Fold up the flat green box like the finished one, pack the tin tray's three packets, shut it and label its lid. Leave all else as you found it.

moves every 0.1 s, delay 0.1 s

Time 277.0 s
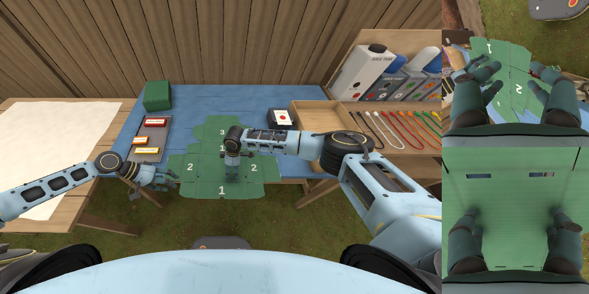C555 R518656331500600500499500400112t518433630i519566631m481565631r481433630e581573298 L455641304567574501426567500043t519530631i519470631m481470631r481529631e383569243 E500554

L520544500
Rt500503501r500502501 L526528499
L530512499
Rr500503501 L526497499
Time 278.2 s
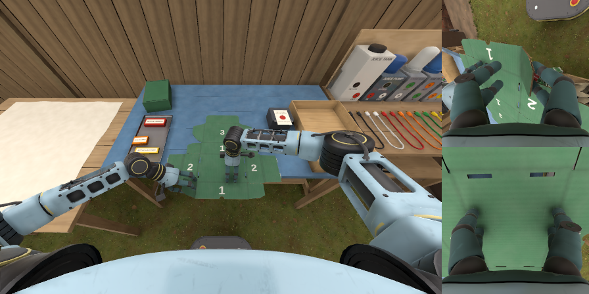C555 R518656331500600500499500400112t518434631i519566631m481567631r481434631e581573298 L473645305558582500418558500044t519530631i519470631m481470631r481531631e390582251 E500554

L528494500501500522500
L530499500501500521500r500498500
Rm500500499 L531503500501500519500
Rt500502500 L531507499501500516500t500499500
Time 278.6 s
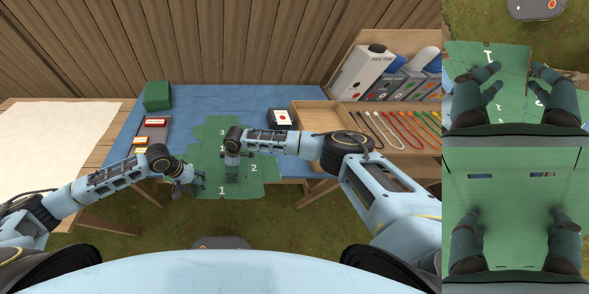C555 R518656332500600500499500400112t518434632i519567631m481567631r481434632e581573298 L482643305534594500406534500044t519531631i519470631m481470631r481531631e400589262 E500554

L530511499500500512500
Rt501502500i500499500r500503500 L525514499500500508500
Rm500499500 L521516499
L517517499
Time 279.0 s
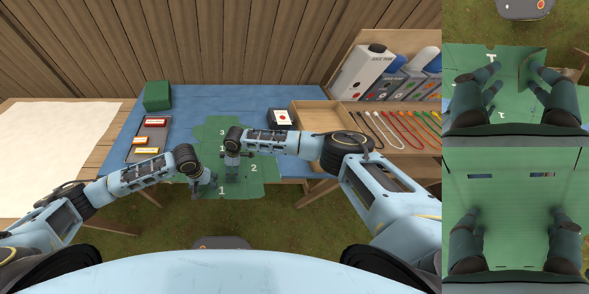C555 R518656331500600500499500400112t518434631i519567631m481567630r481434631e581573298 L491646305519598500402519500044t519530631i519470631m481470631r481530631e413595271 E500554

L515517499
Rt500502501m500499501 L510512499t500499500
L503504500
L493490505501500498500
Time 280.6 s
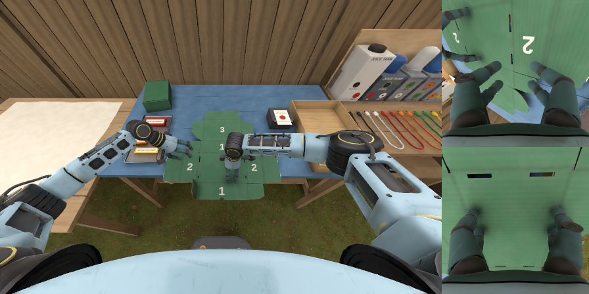C555 R518655331499599514499514401112t519435631i519566631m481566631r481435632e585572297 L463638341554583513416553509044t519530631i519470631m481470631r481530631e399586266 E500554

R502501496513500500500 L485519545505502488500
R502502497510500500500t500501500m500498501r500502500 L500523530
Ri500499501 L514524515502501497500
Rr500501500 L524518504
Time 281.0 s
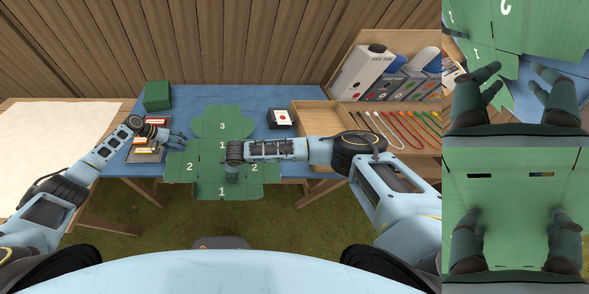C555 R518654330500596527499527404112t519435632i519566631m481566631r481435632e587572296 L456644358566573516425565515044t519530631i519470631m481470631r481530631e409589274 E500554

R501504499t499500500 L528509500
L530503499e508503503
R501504500500501500500 L529500499499499501500e507501506
R502506501495500500500r500501500 L523496501494499502500
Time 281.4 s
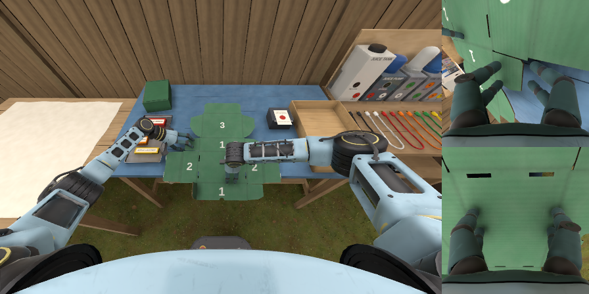C555 R518653330500596528499528404112t518434631i519565632m481566631r481435631e586572297 L464648359567572517426565516044t519530631i519470631m481470631r481530631e414591277 E500554

R502508503489500500500t500501500i500500499 L517490504488499504500
R502509504485500500500m500499500 L515487504488499510500
R502510504484500500500t501501500i500501499 L518486503492499515500
R502509503486500501500r500501501 L521488501496498520500t500499500
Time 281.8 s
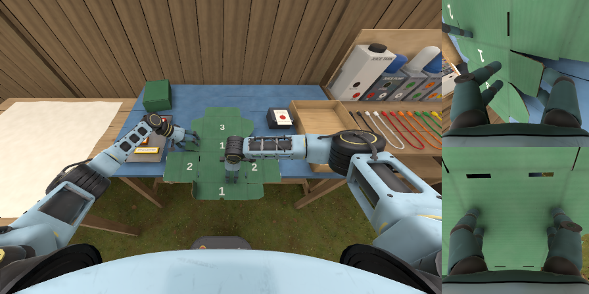C555 R518654330500599517499517401112t518434631i519565631m481566631r481434631e585572297 L471646360563577509423563508044t519531631i519470631m481470631r481530631e419588282 E500554

R501508501488500501500 L523489499499498522500r500499500
Ri500500501r500500501 L524492499500498522500
R501505499497500500500m500498501 L525494499501498521500
Rt500500501 L526498499501498519500r500497500
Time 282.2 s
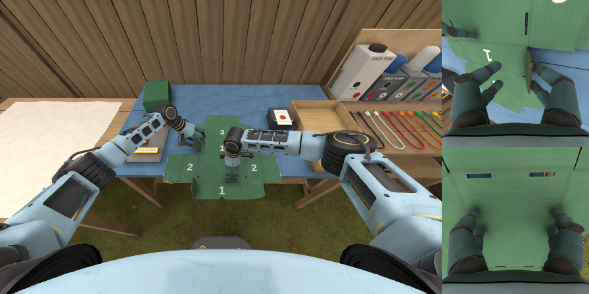C555 R518656331499600500499500400112t519434631i519566631m481566631r481435631e581573297 L478643360542590508409542504044t519531631i519470631m481470631r481532631e422584287 E500554

L527501499501499516500
L527505499500499512500
L526508500500499509500t500499500
L524511499500499506500
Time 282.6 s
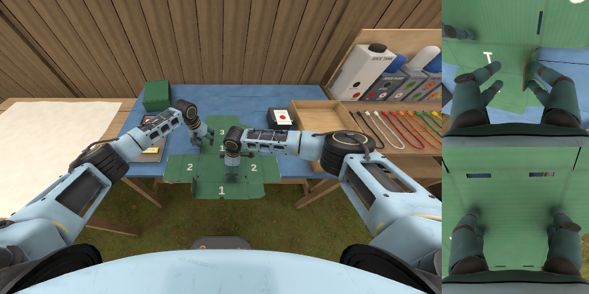C555 R517656331499600500499500400112t519434632i519566632m481566631r481434632e581573298 L487643360523597509403523502044t519531631i519470631m481470631r481530631e432582292 E500554

Rr500500499 L521514499501500504500
Rt500500499m500499501 L518516499r500501500
Ri500500499 L515517499t500498499r500501500
L510513499500500500500
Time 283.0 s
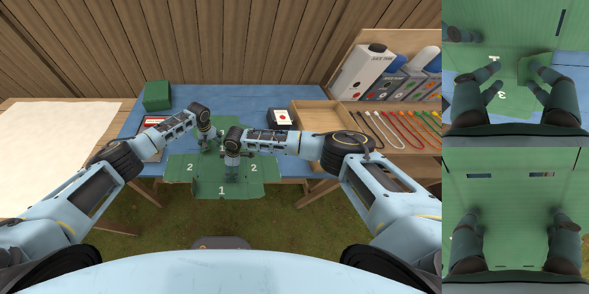C555 R517656331500600500499500400112t519434632i519566632m481566631r481434631e581573298 L494648361517598509401517502044t519531631i519470631m481470631r481529631e441582294 E500554

L505507499
Lt500499500
hold
hold
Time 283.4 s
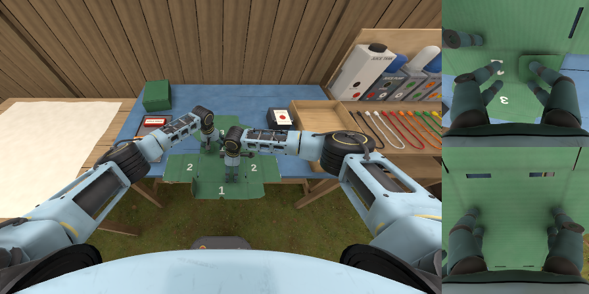C555 R517656331499600500499500400112t519434631i519566631m481566631r481434631e581573297 L496651360517598509401517502043t519529630i519470631m481470631r481530631e444582294 E500554

Lt500500501
Rr500500501
Rt500501501i500500501 L500500500
Rm500498500 L499500500t500501500
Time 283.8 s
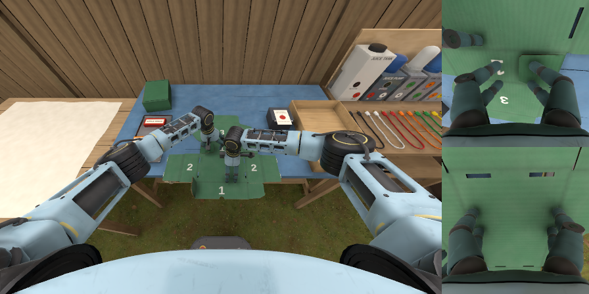C555 R517656331499600500499500400112t519434631i519566631m481566631r481434631e581573297 L497651360517598509401517502043t519529631i519470631m481470631r481530631e444582294 E500554

hold
hold
hold
L495493490499500502500t500501500
R502503498 L490486481497500503500
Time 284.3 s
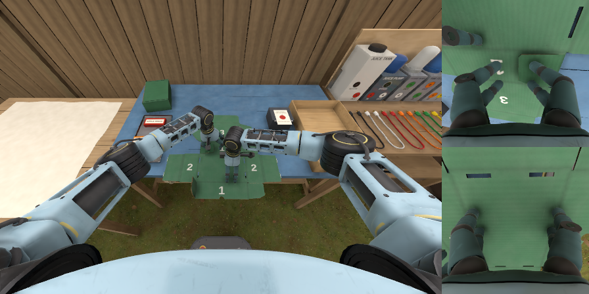C555 R517656331499600500499500400112t519434631i519566631m481566631r481434631e581573298 L496651361517598509401517502043t519530631i519470631m481470631r481530631e444582294 E500554

R506491494503500499500t499501500e510491500 L486486473496500506500e474499498
R513478490506500500500m500499501 L485491469496500507500e477499497
R524471487509500502500i500501500 L486498466495500509500e482500496
R536473486510499505500t500499500m500501500 L488503466495500510500
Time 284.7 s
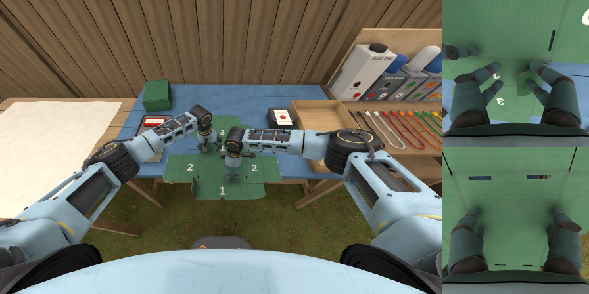C555 R519653329500600503499503400112t518435631i519566631m481565631r481434631e585571297 L493647353511599506401511501044t519530631i519470631m481470631r481530631e436582292 E500554

R548482484511498508500t501499500 L489512470496500509500
R557489483512497511500i500499500 L490517478497499507500
R562493483513497512500 L493519487
R563495483513497513500 L496516494
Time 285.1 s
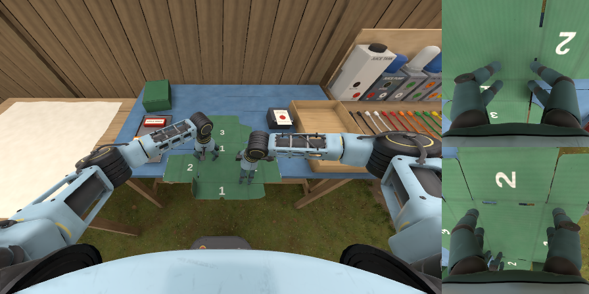C555 R534646325491598517500517401112t518434631i519567631m481565631r481434631e605565288 L488651343501600501400501501044t519530631i519470631m481470631r481530631e432584290 E500554

R563496483513497513500 L499514497
R559498484513497513500 L499512499
R547510487514496513500 L499508499
R532524492515495513500 L499508499t500499500
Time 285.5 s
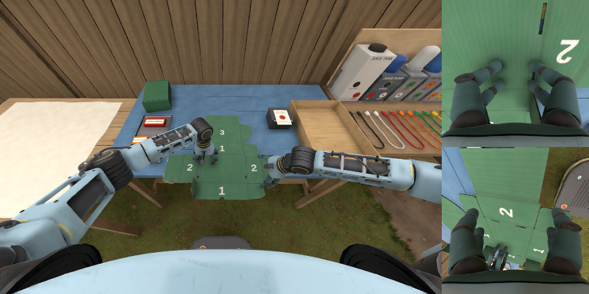C555 R555644320474591531500532405112t519434631i519566631m481566631r481434631e626561264 L487655342500600500400500500044t519531631i519471631m481471631r481530631e432586290 E500554

R517537496514494513500
R504539498513494512500 Li500499501
R489531498509496509500 Lm500498501r500499500
R477518498505497505500 Li500498501
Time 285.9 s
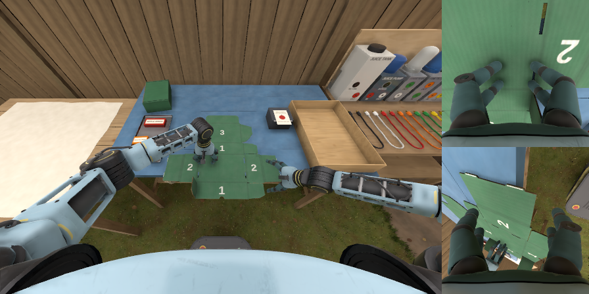C554 R563654320458579544499548412112t519434631i519566631m481566631r481434631e630562255 L487655343500600500400500500044t519531631i519471630m481471631r481531631e433586291 E500554

R475501499501499502500 Lt500498500
R479488501
R486477502498501500500
R489472502497501499500
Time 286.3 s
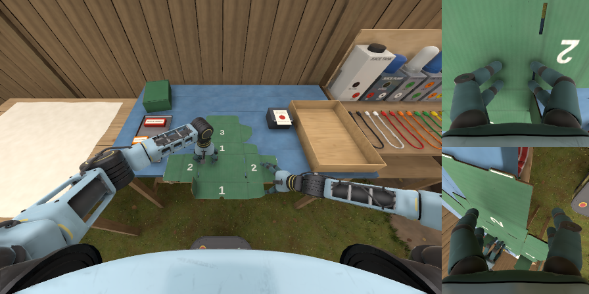C554 R557657319454576546499551414112t519434631i519566631m481566631r481434632e628567257 L487655343500600500400500500044t519531631i519471631m481471631r481531631e433586291 E500554

R488469503496501498500 Lt500497500i500497501m500497501r500498500
R486470503495502497500
R483472503495503495500 Lt500497501i500496502
R479476503495505492500 Lt500497501
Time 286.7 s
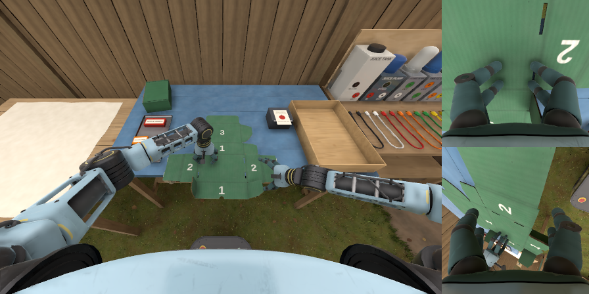C554 R553647320456578543500548412112t519434631i519566631m481567631r481434632e629563258 L487655343500600500400500500044t519531631i519471631m481471631r481530631e433586291 E500554

R474481504495506489500
R471486504496507487500 Lt500497500m500497501r500500501
R468491504497507485500e473513544 Lr500501500
R466496504498507485500m500498501e466513548
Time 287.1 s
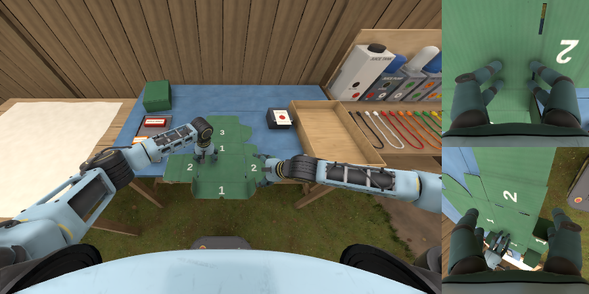C554 R545640321468585541499543410112t519434631i519566631m481567631r481434632e625564266 L487655343500600500400500500043t519530631i519471631m481470631r481529631e433586291 E500554

R467503504498507484500 Li500496501
R468508504498507485500
R472513503497507486500
R476516502497506488500 Lm500497501
